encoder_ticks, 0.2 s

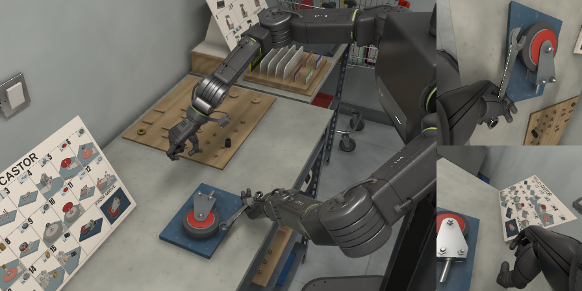R joints 82 30 -101 81 61 -42 40, 625 -82 141, 0 0 -100, 90 43 0, 15, tips 14 20 91, 14 59 91, 5 36 62, -9 34 56, -18 33 50. L joints 73 36 -123 103 -15 -13 -105, 462 -6 74, 32 -95 -3, -14 -8 99, 0, tips 12 -57 96, 18 -39 103, 4 -31 99, -8 -36 47, -18 -36 43. Torso joints 840. Base. Camera 580 904 938, -4 -79 -61, -100 5 0
2978,2388,895,2969,2741,1568,2508,15,14,20,91,14,59,91,5,36,62,-9,34,56,-18,33,50,2877,2456,652,3222,1879,1900,852,0,12,-57,96,18,-39,103,4,-31,99,-8,-36,47,-18,-36,43,840,0,0,2048

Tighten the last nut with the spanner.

2978,2388,895,2969,2741,1568,2508,15,13,20,90,14,59,92,5,36,62,-9,34,55,-18,33,50,2848,2470,693,3196,1825,1963,829,0,16,-65,91,17,-32,99,4,-30,99,-9,-36,47,-18,-36,43,840,0,0,2048
